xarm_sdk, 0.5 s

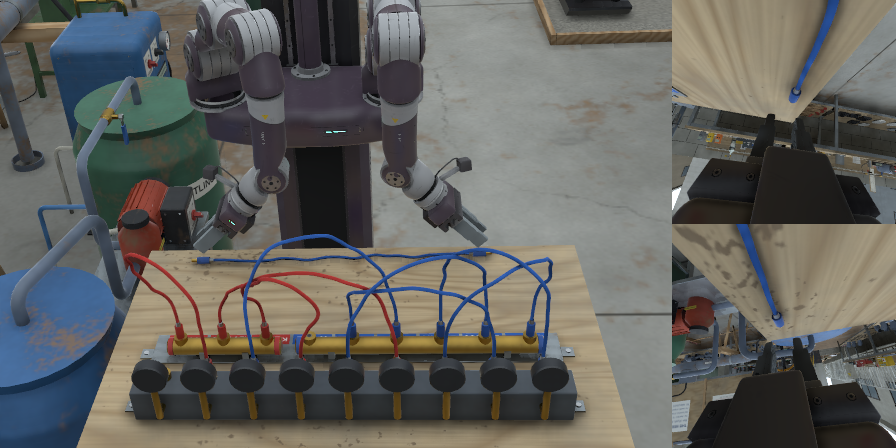R 324 -197 61, 2 -71 -71, 100 2 0, 26. L 303 364 62, 0 70 -71, -100 -1 -2, 26. Base. Camera 1737 240 1084, -82 -9 -57, -8 100 -5
right.set_servo_cartesian([324.3, -197.1, 61.2, 179.7, 44.9, 91.2])
right.set_gripper_position(237)
left.set_servo_cartesian([303.5, 363.8, 62.1, -178.5, 44.7, -88.2])
left.set_gripper_position(237)
base.move(0.0, 0.0, 0.0)

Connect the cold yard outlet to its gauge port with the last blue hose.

right.set_servo_cartesian([321.7, -197.6, 22.1, 179.9, 44.6, 94.6])
left.set_servo_cartesian([294.3, 356.9, 22.8, -178.8, 45.3, -87.8])
base.move(0.1, -0.1, 0.0)
